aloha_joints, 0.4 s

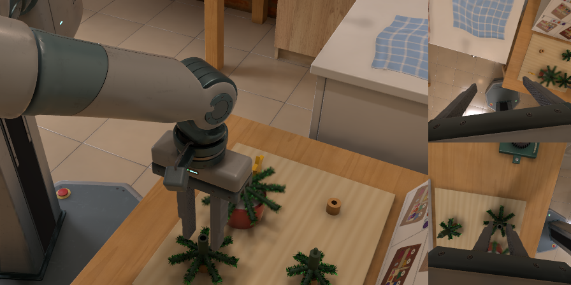R joints -25 116 7 126 -81 60 -25, 430 -454 89, 0 0 -100, -91 41 0, 36. L joints 115 9 -89 82 -67 98 -106, 581 -36 330, 0 0 -100, 0 -100 0, 128. Torso joints 635. Base. Camera 482 -978 726, -5 75 -65, 100 6 0
[2.000, 0.163, -1.547, 1.425, -1.164, 1.718, -1.843, 1.00, -0.442, 2.033, 0.128, 2.195, -1.414, 1.052, -0.436, 0.28, 0.635, 0.000, 0.000, 0.000]

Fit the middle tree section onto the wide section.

[2.000, 0.163, -1.547, 1.426, -1.163, 1.718, -1.843, 1.00, -0.489, 2.029, 0.130, 2.196, -1.453, 1.019, -0.417, 0.28, 0.635, 0.000, 0.000, 0.000]
